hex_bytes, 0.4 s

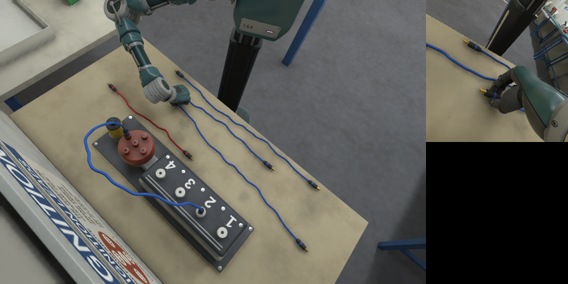R -47 916 607, -6 100 5, 77 1 64, 11, tips 16 30 125, 25 55 125, 6 56 124, -10 40 63, -21 39 57. Base. Camera 930, 11 90 42, 99 -12 0

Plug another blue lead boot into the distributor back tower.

800800800800800800FF58008008008008008008008008008018017C67FC8027DA800800800
